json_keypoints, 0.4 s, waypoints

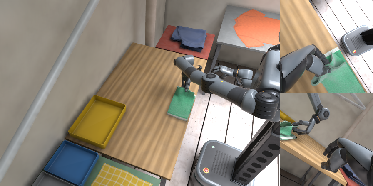R 347 -315 78, 64 1 -77, 77 2 64, 23, tips 17 27 124, 25 67 124, 6 67 125, -14 67 121. L 489 -91 67, -18 74 -65, -7 65 76, 1, tips 17 -33 125, 24 -51 125, 6 -50 124, -13 -47 121. Base. Camera 309 996 1234, 30 -59 -75, -89 -45 0
{"right": {"points": [269.5, -316.4, 169.6, 330.3, -315.6, 63.9, 363.1, -314.6, 91.4], "thumb": [17.1, 27.3, 123.5], "index": [25.3, 66.6, 124.5], "middle": [5.6, 66.8, 124.5], "ring": [-14.4, 66.8, 121.1]}, "left": {"points": [511.0, -179.5, 145.3, 488.2, -84.3, 75.1, 489.7, -98.1, 59.1], "thumb": [16.5, -32.6, 124.8], "index": [23.8, -50.7, 125.0], "middle": [5.6, -49.9, 123.6], "ring": [-12.6, -47.5, 121.4]}, "base": [0.0, 0.0, 0.000]}

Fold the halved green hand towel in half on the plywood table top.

{"right": {"points": [279.8, -307.5, 169.4, 340.4, -304.8, 63.6, 373.5, -302.8, 91.4], "thumb": [17.0, 27.2, 123.5], "index": [25.1, 66.6, 124.5], "middle": [5.6, 66.7, 124.5], "ring": [-14.8, 66.8, 121.1]}, "left": {"points": [517.3, -163.0, 145.4, 490.7, -68.6, 75.6, 492.6, -81.4, 60.4], "thumb": [20.7, -66.8, 110.4], "index": [21.9, -32.6, 116.6], "middle": [5.6, -42.2, 119.8], "ring": [-12.1, -47.5, 121.4]}, "base": [0.0, 0.0, -0.050]}
